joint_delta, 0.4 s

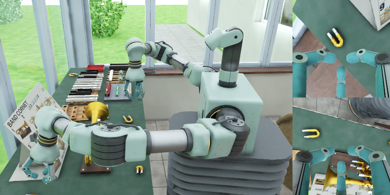R joints 105 48 -79 119 -118 131 123, 401 -220 219, 0 0 -100, 11 99 0, 31, tips 0 -24 147, 21 12 147, -20 12 147. L joints 99 29 -105 69 -120 91 -80, 669 243 96, 25 11 -96, -7 -99 -14, 24, tips 0 20 133, 17 -10 132, -17 -10 133. Torso joints 262. Base. Camera 224 880 735, 10 -90 -43, -99 -11 0

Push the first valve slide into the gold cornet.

R500500499499500500499501t500499500i501500500m500500500 L453480501443484443497501t500500500i500500500m500500500
